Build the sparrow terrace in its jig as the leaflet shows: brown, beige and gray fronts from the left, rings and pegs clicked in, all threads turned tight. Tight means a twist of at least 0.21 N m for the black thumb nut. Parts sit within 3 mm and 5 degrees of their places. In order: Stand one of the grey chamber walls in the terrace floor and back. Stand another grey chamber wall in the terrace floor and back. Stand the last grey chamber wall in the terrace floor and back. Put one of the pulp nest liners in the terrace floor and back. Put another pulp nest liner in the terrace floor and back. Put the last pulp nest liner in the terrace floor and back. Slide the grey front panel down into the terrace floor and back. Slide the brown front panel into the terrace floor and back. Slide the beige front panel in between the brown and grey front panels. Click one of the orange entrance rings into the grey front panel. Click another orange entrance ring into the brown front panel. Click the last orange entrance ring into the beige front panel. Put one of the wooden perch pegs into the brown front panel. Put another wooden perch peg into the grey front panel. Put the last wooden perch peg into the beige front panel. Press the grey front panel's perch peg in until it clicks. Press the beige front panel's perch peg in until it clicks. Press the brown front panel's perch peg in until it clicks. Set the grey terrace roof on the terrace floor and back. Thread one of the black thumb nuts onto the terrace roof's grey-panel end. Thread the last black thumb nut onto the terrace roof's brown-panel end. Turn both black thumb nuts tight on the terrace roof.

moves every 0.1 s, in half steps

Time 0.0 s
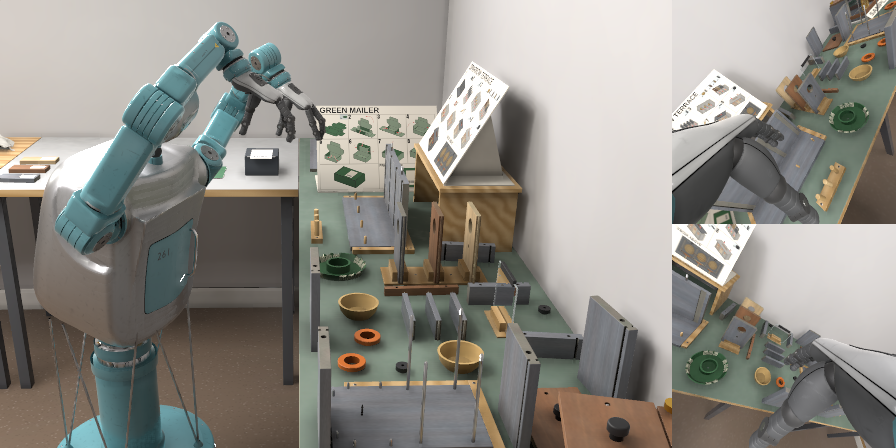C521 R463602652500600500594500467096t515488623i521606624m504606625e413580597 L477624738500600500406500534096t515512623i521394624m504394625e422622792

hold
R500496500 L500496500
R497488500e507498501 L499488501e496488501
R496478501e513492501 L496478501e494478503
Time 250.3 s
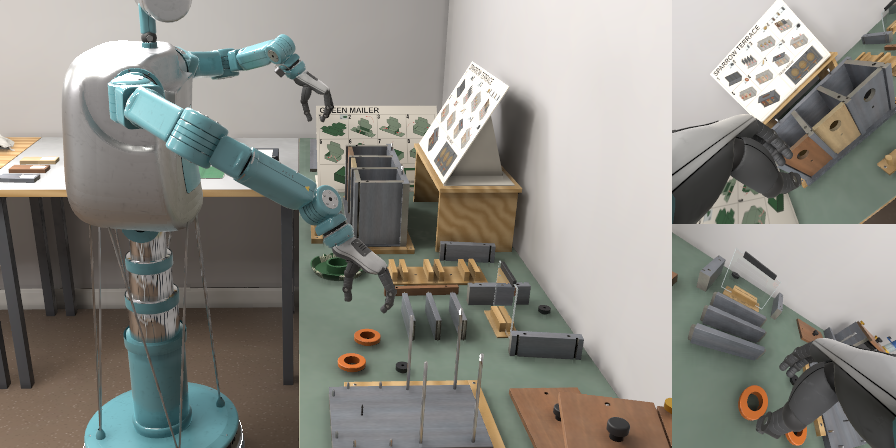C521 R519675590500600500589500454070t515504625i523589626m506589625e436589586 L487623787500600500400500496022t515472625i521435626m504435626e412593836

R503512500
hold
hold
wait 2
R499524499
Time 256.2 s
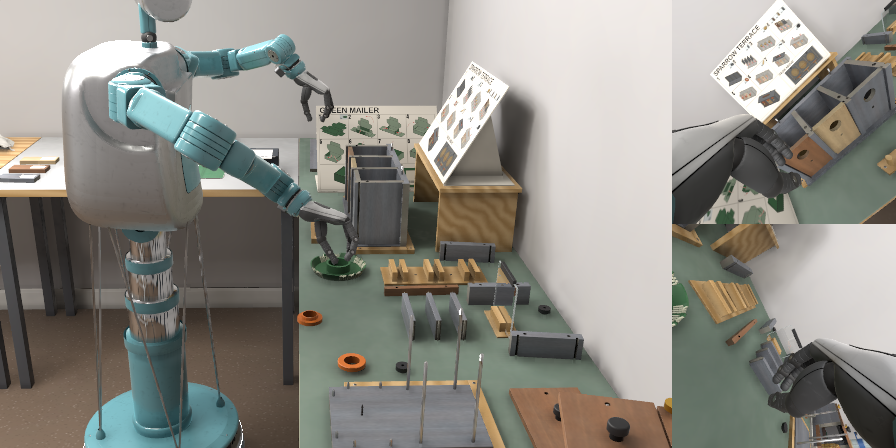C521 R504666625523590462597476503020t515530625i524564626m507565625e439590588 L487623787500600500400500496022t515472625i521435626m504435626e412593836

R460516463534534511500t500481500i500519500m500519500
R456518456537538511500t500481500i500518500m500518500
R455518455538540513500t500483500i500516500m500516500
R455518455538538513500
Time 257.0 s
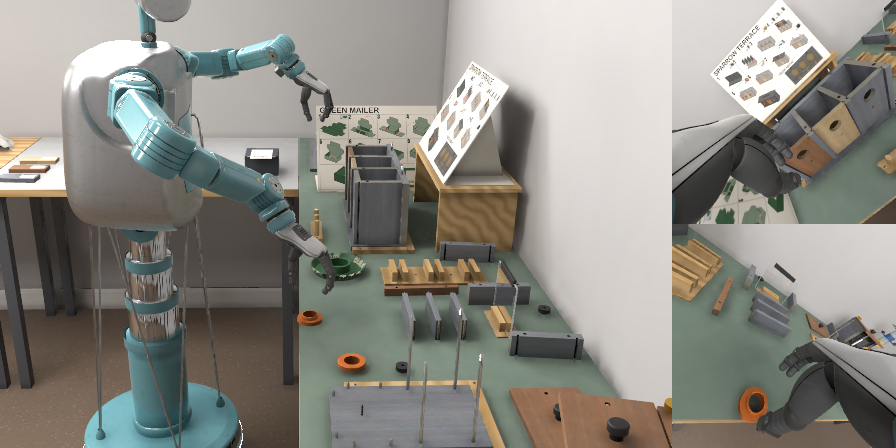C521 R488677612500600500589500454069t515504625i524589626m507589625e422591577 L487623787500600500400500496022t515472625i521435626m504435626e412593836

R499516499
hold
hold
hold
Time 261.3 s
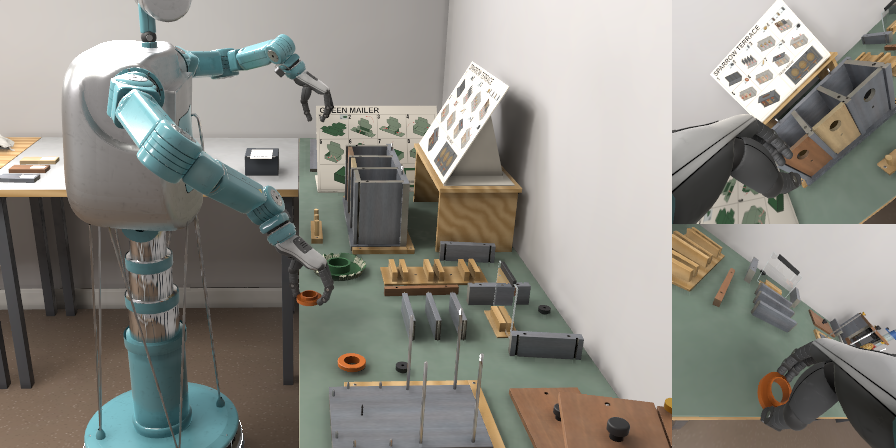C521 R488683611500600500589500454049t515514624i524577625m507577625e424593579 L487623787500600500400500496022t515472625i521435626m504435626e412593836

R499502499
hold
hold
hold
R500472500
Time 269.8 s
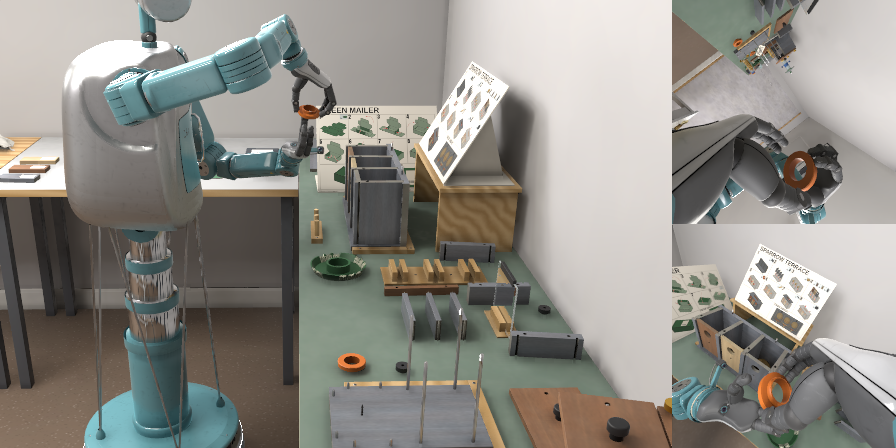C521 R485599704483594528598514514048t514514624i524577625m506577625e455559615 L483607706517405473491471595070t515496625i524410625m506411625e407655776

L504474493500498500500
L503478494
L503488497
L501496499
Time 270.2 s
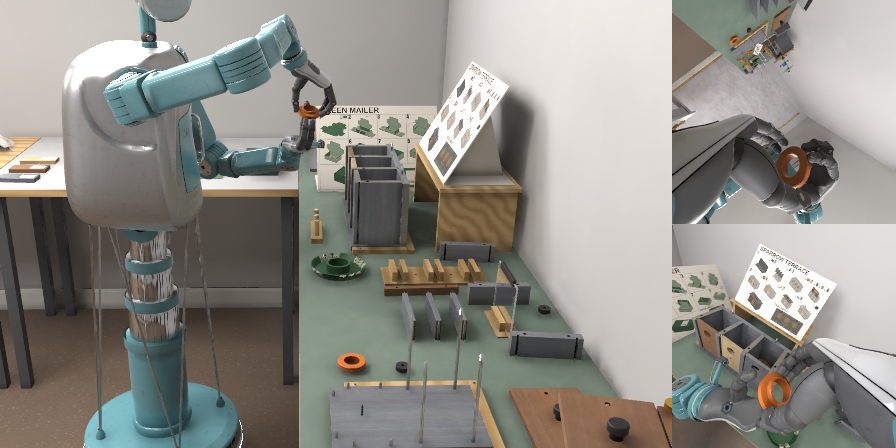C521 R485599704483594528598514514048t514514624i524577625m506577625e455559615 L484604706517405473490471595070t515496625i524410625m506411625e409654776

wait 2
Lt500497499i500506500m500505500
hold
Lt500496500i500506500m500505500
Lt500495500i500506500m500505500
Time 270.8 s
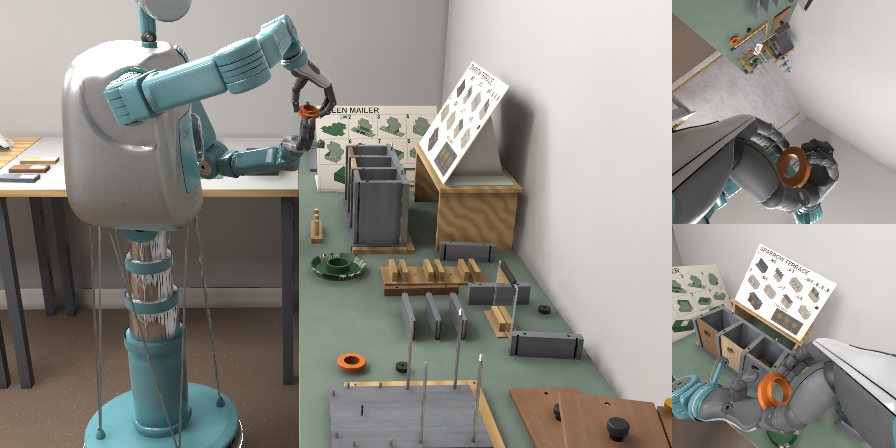C521 R485599704483594528598514514048t514514624i524577625m506577625e455559615 L484604705517405473490471595061t515492624i523417625m506416625e409654776

Lt500494500i500505500m500505500
Li500505500m500505500
Lt500495500i500500501m500505500
Lt500496500m500505500
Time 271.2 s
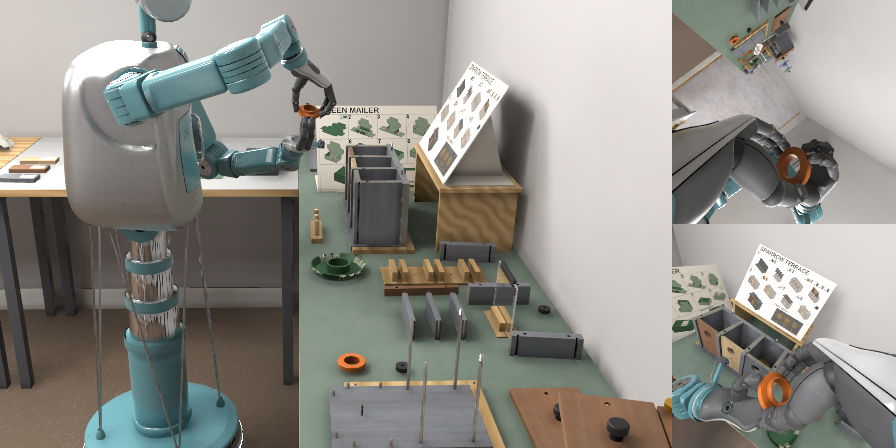C521 R485599704483594528598514514048t514514624i524577625m506577625e455559615 L484604705517405473490471595051t515487624i524420626m506421625e409654776

Lt500501500i500499500m500500499
Lt501491499i500506499m500505499
Lt501479497i499511498m500510497
Lt502471494i499515498m500515497
Rt502517498 Lm500514496
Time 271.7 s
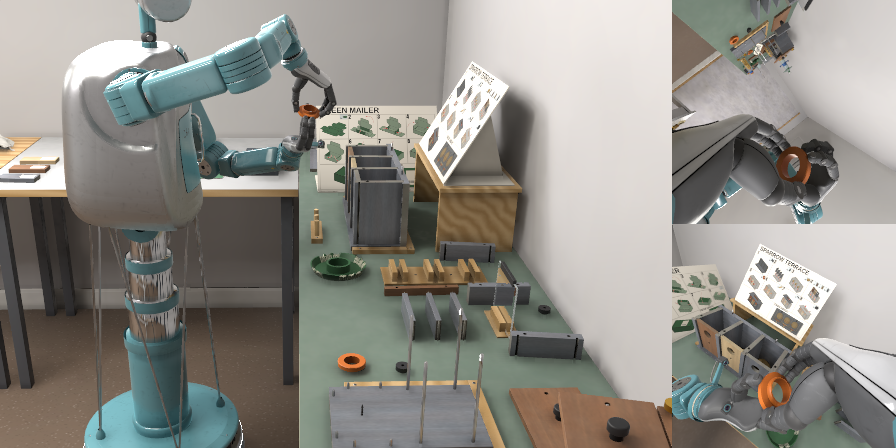C521 R485599704483594528598514514048t514514624i524577625m506577625e455559615 L484604705517405473490471595047t515484624i524421625m506423625e409654776

Lt502471493i499516497m500515496
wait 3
Rt502513498i499494499m500494498
Rt500504500i500498500m500498500
Rt500499500i500501500m500501500
Rt500499500i500501500m500501500
Rt500498500i500502500m500502500
Rt500498500i500502500m500502500
Rt500495500i500506500m500506500
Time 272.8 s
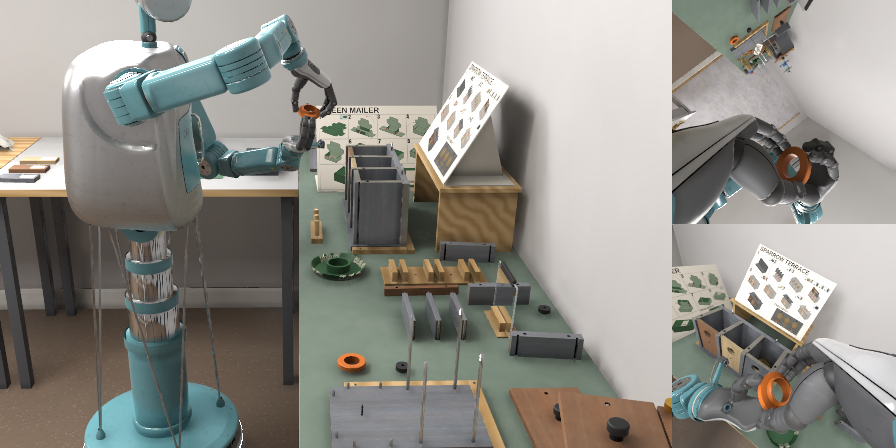C521 R485599704483594528598514514054t514511624i524580625m506580625e455559615 L484604705517405473490471595047t515484624i524422625m507423625e409654776

Rt501494500i500507500m500507500
hold
Rt501498500
R501498499 Lt504471493i498515498m499515496
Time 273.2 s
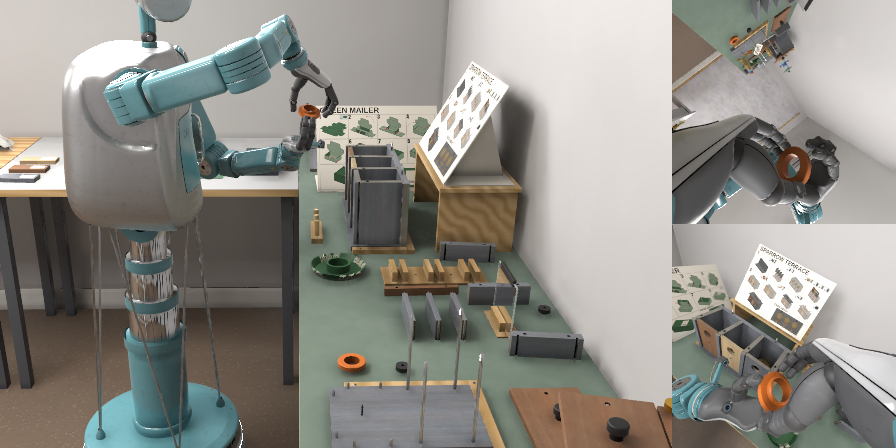C521 R485599704483594528598514514066t515506625i524587625m506587625e455559615 L484604705517405473490471595047t515484624i524422625m507423625e409654776

R504480493
R507460487e489478494
R509448486
R510446484
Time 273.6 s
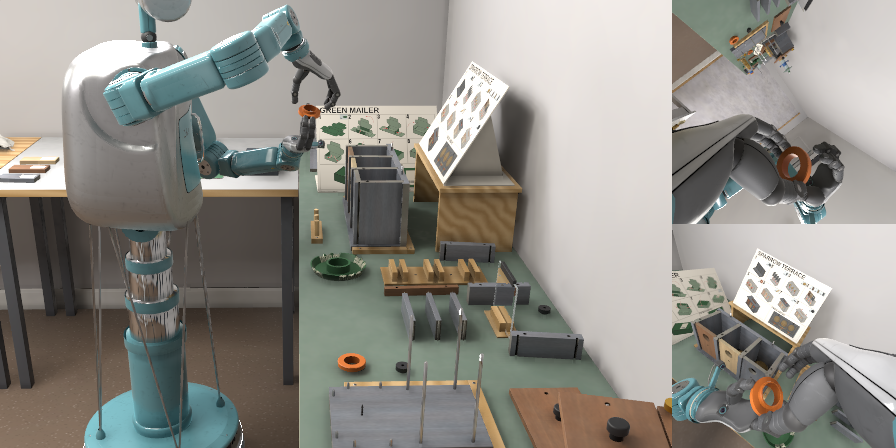C521 R486592702483594528598514514066t515506624i524587625m506587625e453556614 L484604705517405473490471595047t516484624i524422625m506423625e409654776

R511452477
R510462467499500499500
R509496443494500497500
R507532422490502496500
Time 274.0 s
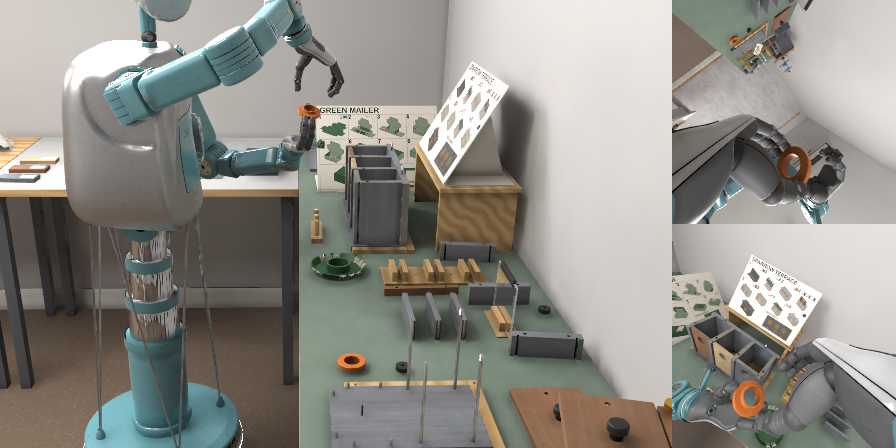C521 R489585695484595527598513513066t515506624i524587625m506587625e451555610 L484604706517405473490471595047t516484624i524422625m506423625e409654776

R507556408487504493500
R507560405487504493500e465534433
R507558405487502493500e458530435
R507558405487502493500
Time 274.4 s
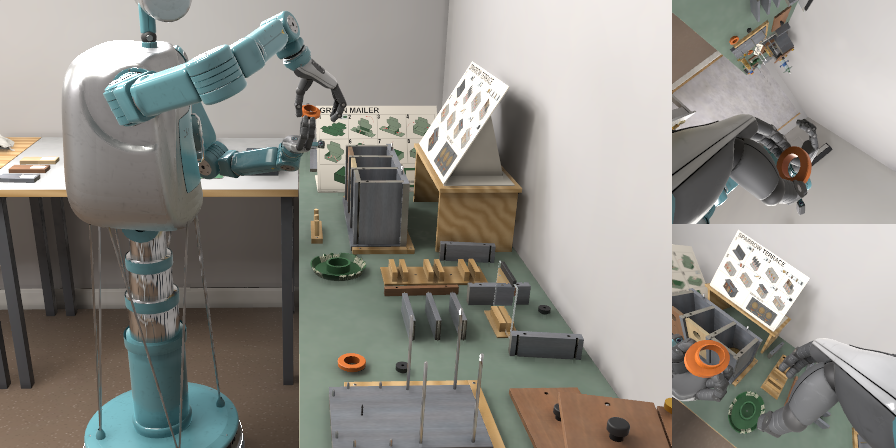C521 R490598675489598519599509510066t515506624i524587625m506587625e443561596 L484604705517405473490471595047t516484624i524422625m506423625e409654776

R507558405487504493500
R507558405487504493500
R507556405487502493500 Lt501471493
R506558407487502493500
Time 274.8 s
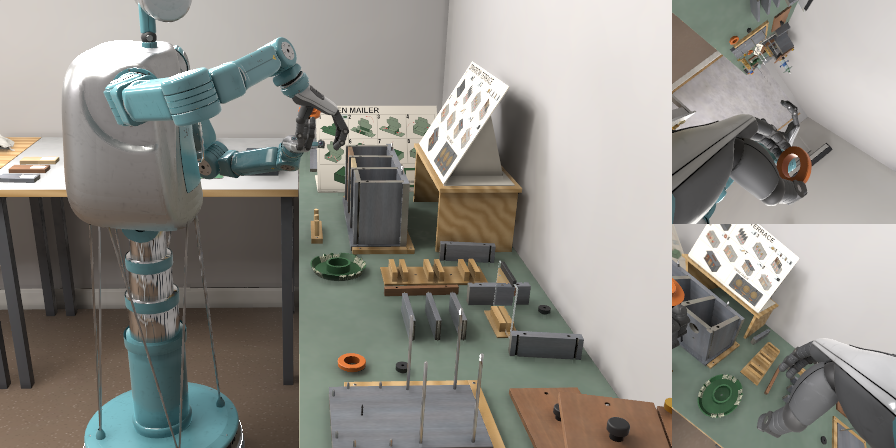C521 R492610654495599510600504507066t515506624i524587625m506587625e433570584 L484604705517405473490471595047t516484624i524422625m506423625e409654776

R506558407486504494500
R507554411489504494500
R506544426490502496500
R504532448493502496500
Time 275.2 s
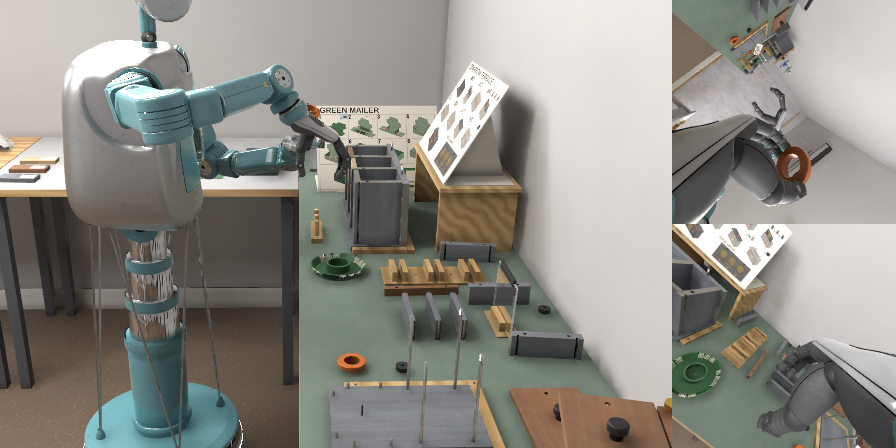C521 R494621636499600502600501505066t515506624i524587625m506587625e422577577 L484604705517405473490471595047t515484624i524422625m506423625e409654776

R501518473
hold
R500500500
hold
hold
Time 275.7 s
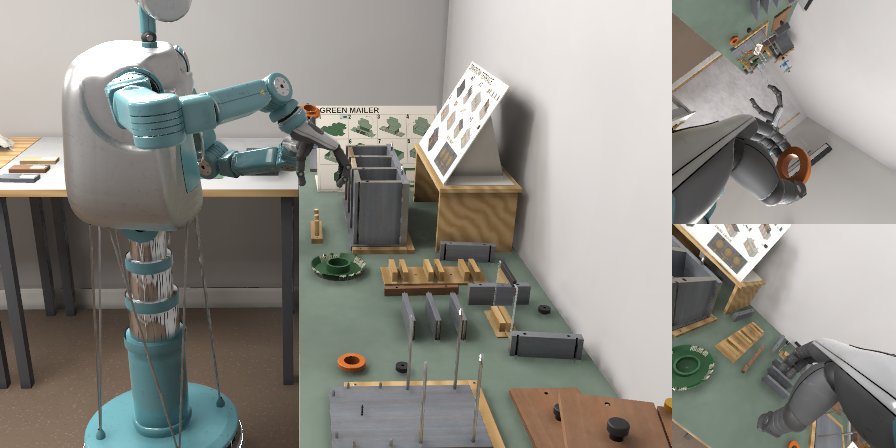C521 R494623632500600500600500504066t515506624i524587625m506587625e420578576 L484604705517405473490471595047t515484624i524422625m506423625e409654776

R500500500 L503516523503490500500
L506532548506480500500
L507548572507470501500
L508556585507464501500
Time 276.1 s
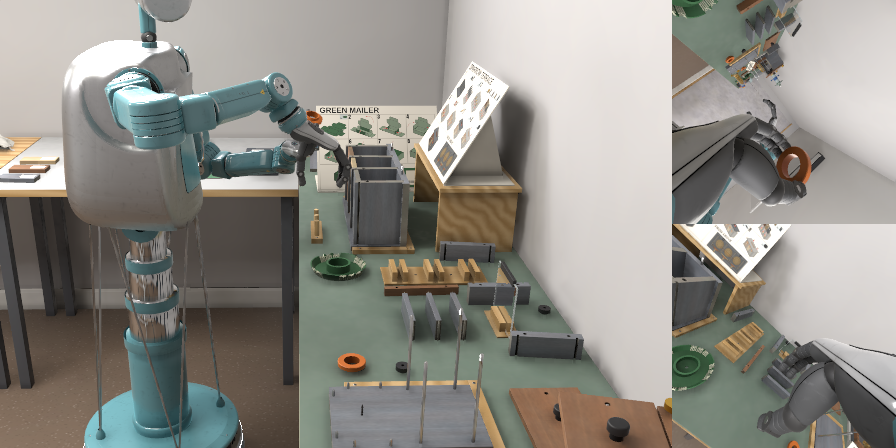C521 R494623632500600500600500504066t515506624i524587625m506587625e420578576 L485611717522407472475467591047t515484624i524422625m506423625e403656779

L510562592508462503500
L511562591508462503500
L511564591508462503500
L510564592510460504500
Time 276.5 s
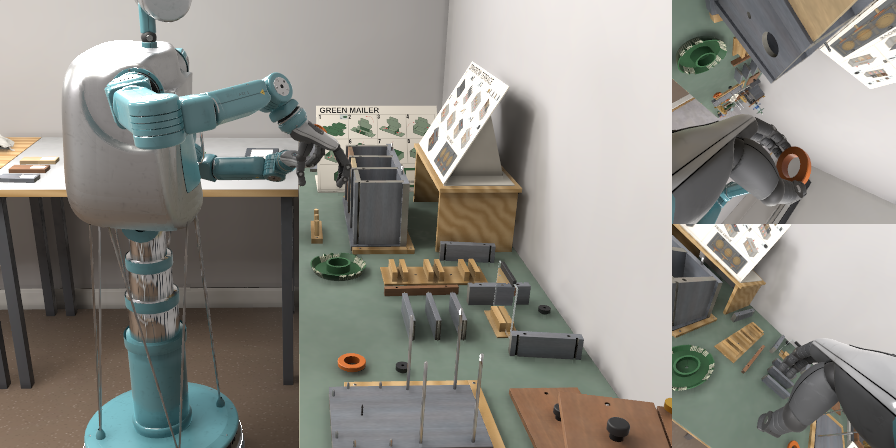C521 R494623632500600501600500504066t515506624i524587625m506587625e420578576 L488625736532409473452460578047t515484624i524422625m506423625e390657782

L508562591514460511500e448498513
L508560591517460520500e448494524
L506554585518462530500e446486540
L504550578521464538500e449478559
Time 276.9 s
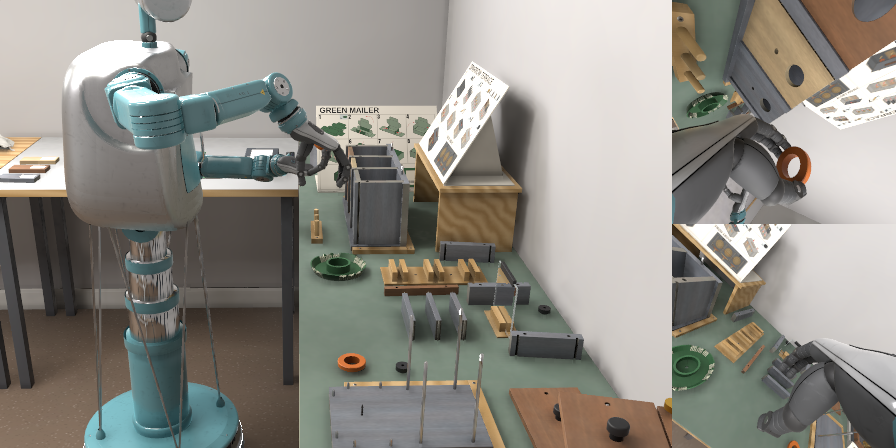C521 R494623632500600501600500504066t515506624i524587625m506587625e420578576 L490637754554420473441442556047t515484624i524422625m506423625e379656787

Re501492501 L503544571521468544500e473482541
L504540566520470545500e483444616
L503536565520468545500
L503546565524470550500
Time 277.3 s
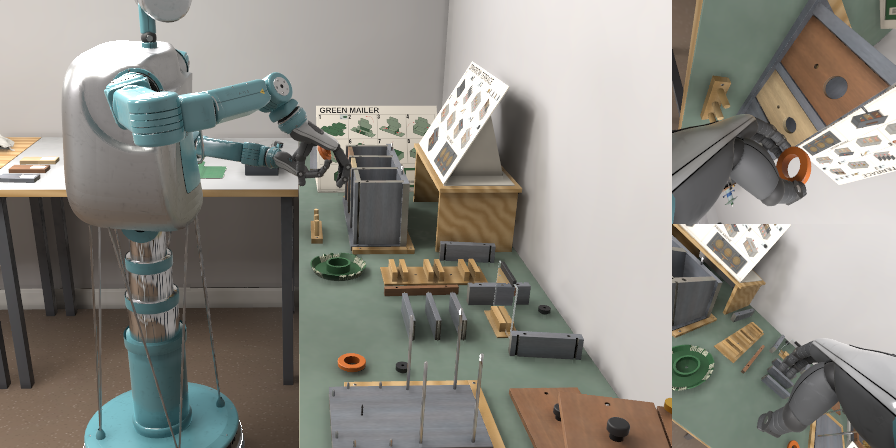C521 R494623632500600500600500504066t515506624i524587625m506587625e420577576 L492647768581446478454418533047t515484624i524422625m506423625e375645809

L506540565521468547500
L506538562521470544500
L504528547516478533500
L503516528510486518500
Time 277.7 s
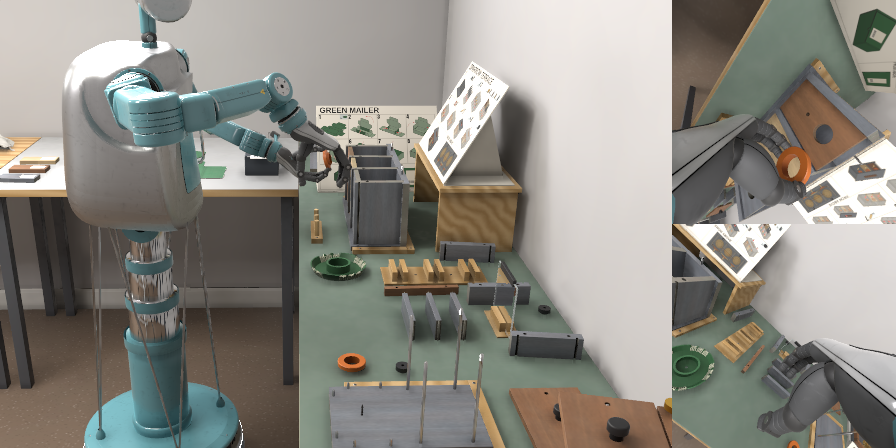C521 R494623632500600500600500504066t515506624i524587625m506587625e420577576 L493654780595472489474405515047t515484624i524422625m506423625e386627827

L501508516506492511500
L501506513504494510500
L501508510504494510500e523478511
L503508508504494510500e535466518
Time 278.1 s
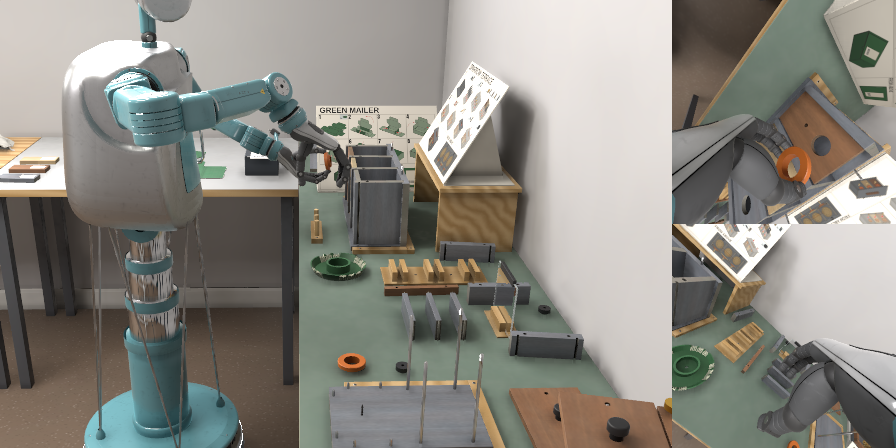C521 R494623632500600500600500504066t515506624i524587625m506587625e420577576 L494656782597479492480403512047t515484624i524422625m506423625e389624829

L503506511504494510500e544454521
L504508507504496510500e555446521
L503508511504494510500e561438518
L503508517504494510500e559434514
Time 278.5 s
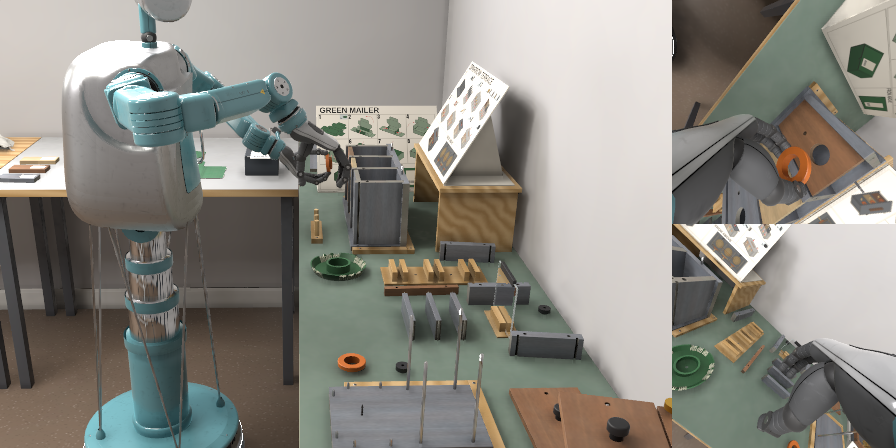C521 R494623632500600500600500504066t515506624i524587625m506587625e420577576 L494658785599486496487401507047t515484624i524422625m506423625e400613834

L503504517504494507500i498516497m500514497e551442509
L500502511e533462504
L499502504e513486501
hold
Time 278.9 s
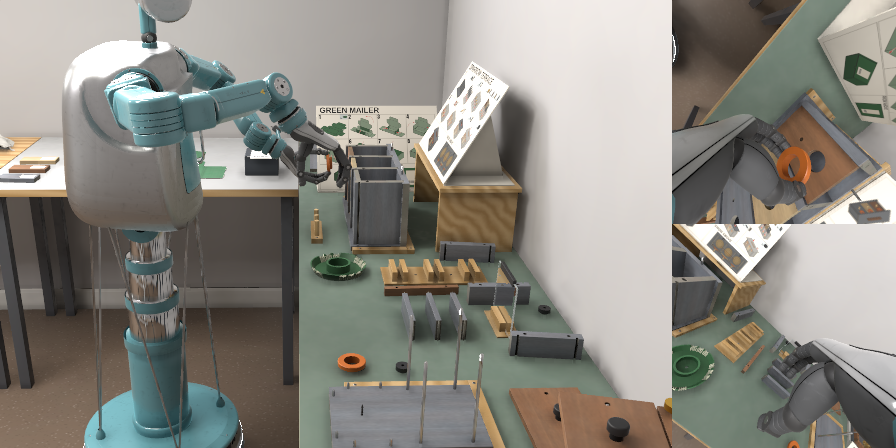C521 R494623632500600500600500504066t515506624i524587625m506587625e420577576 L494659787599489498489401506047t515484624i524422625m506423626e407605835

hold
L504502501486500503500e503486503
L506506506470498507500
L508508511456498510500e492476508
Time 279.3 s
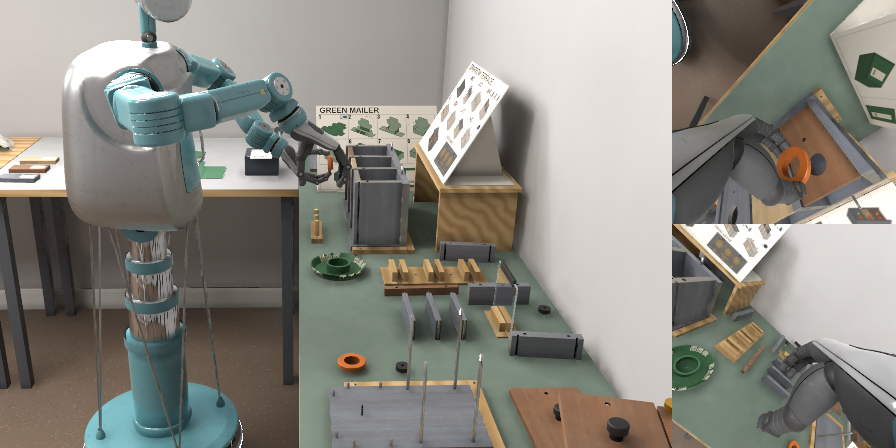C521 R494623632500600500600500504066t515506624i524587625m506587625e420577576 L495660787600492500492402520047t515484624i524422625m506423626e407603836

L510508513448496510500
L511508514446496511500
L513508513450498510500
L524506510466498506500
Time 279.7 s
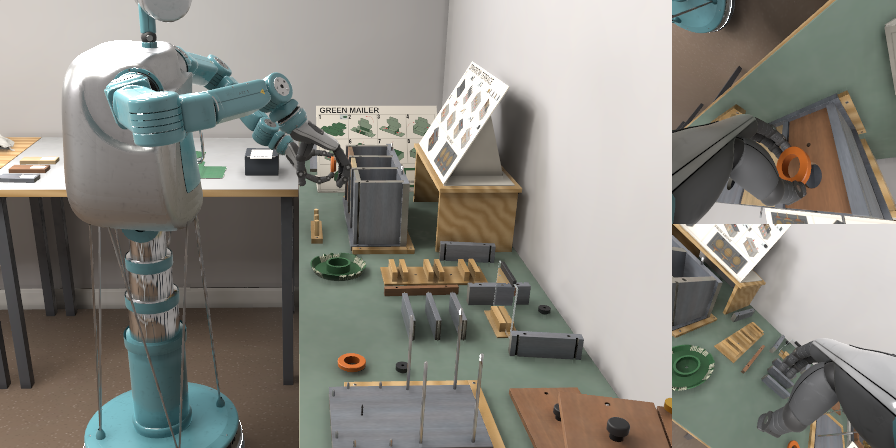C521 R494623632500600501600500504066t515506624i524587625m506587625e420577576 L498662791600500504497415553047t515484624i524422625m506423626e404601837

L533502507483500503500
L525500503493500501500
hold
hold
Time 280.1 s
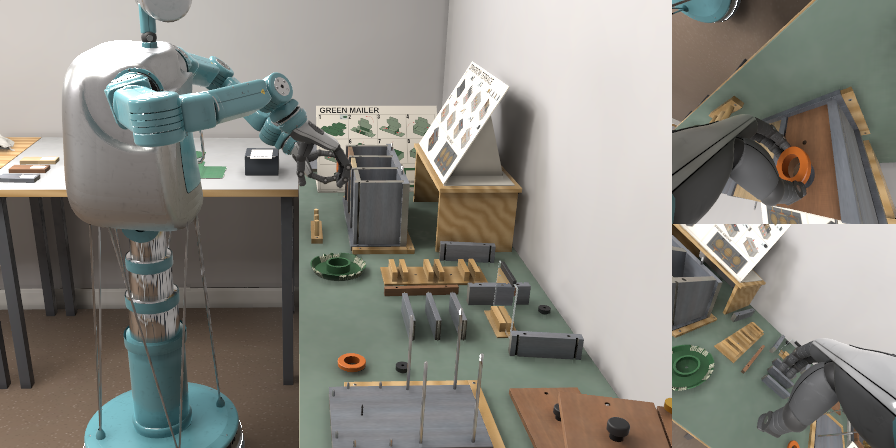C521 R494623632500600500600500504066t515506624i524587625m506587625e420577576 L502662791600501505498418558047t515484624i524422625m506423626e405602836

hold
hold
L508498500
L518498501501502499500
L521498501e518496496
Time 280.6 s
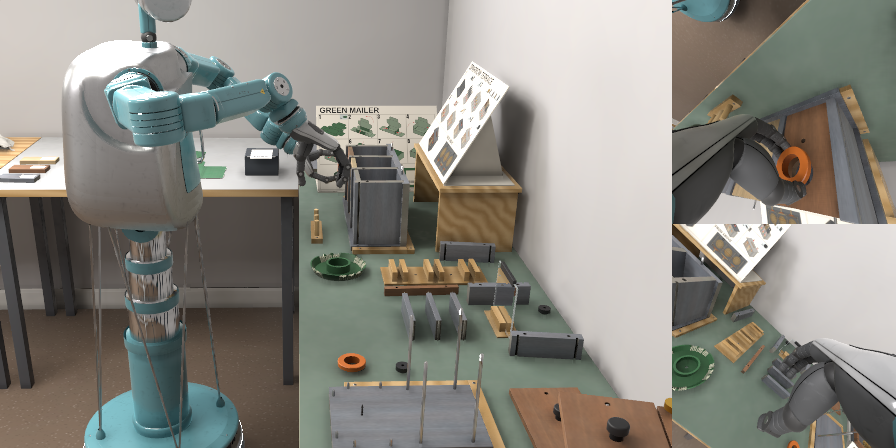C521 R494623632500600500600500504066t515506624i524587625m506587625e420577576 L504662791600500504498418557047t515484624i524422625m506423626e406602836

L521498501e518494496
L516498499e516496496
L510500496e511498497
L507502496e511498497
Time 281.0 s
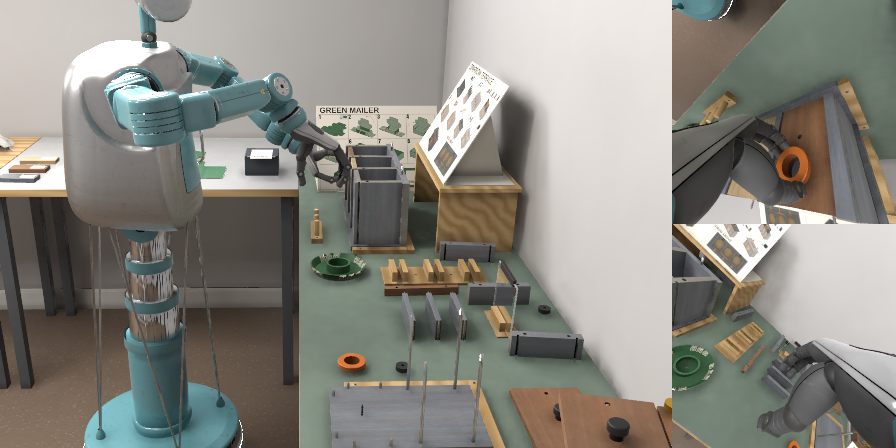C521 R494623632500600500600500504066t515506624i524587625m506587625e420577576 L507662791600500504498418557047t515484624i524422625m506423626e410601835

L508502497e508498497
L507500499e508498497
L508500500e510500496
L511500500
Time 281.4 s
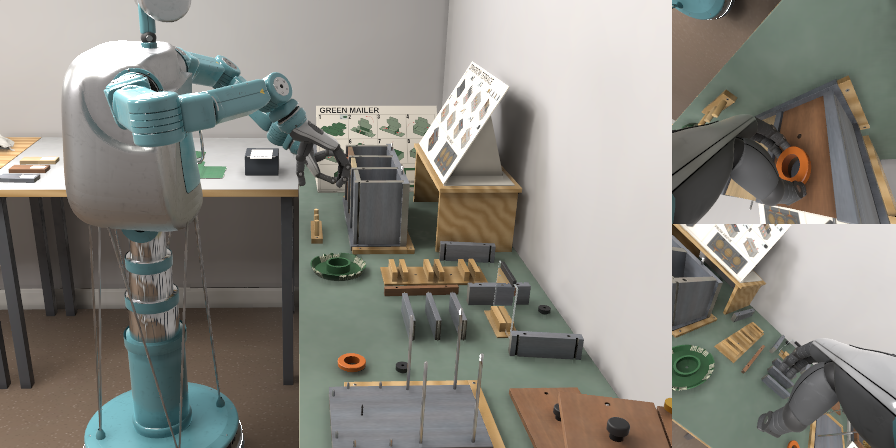C521 R494623632500600500600500504066t515506624i524587625m506587625e420577576 L508662791600500504498418557047t515484624i524422625m506423625e411601835

L514498500
L518498501500500497500
L520498503
hold
